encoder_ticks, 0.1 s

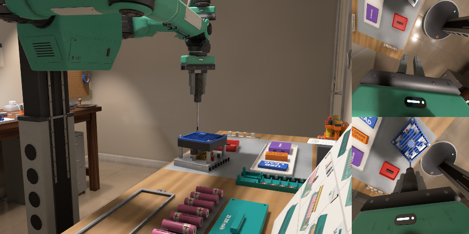R joints 87 2 -97 93 -93 83 -48, 484 127 239, -1 1 -100, -66 -75 0, 29. L joints 95 72 -70 127 107 -108 -16, 415 341 441, 0 -1 -100, -96 -27 0, 18. Torso joints 793. Base. Camera 877 -852 309, -43 89 -15, 90 44 -1
3041,2074,949,3107,995,2990,1507,29,3127,2873,1246,3497,3261,823,1861,18,793,0,0,2048

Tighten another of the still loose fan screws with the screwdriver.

3038,2073,951,3107,986,2997,1841,0,3128,2872,1246,3497,3261,823,1862,18,793,0,0,2048
